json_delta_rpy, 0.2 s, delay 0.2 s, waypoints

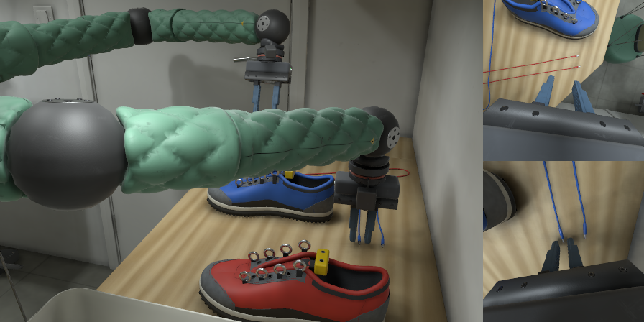R 977 108 23, 0 0 -100, 100 -9 0, 16. L 759 426 174, -5 -34 -94, -99 14 0, 36. Base. Camera 863 -610 467, -15 91 -38, 99 15 -1

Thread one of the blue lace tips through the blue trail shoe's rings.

{"right": {"position": {"x": -0.9, "y": 0.1, "z": -6.9}}, "left": {"position": {"x": 0.2, "y": 0.0, "z": -0.2}}, "base": {"forward": 0.0, "left": -0.4, "turn_left": 0.0}}
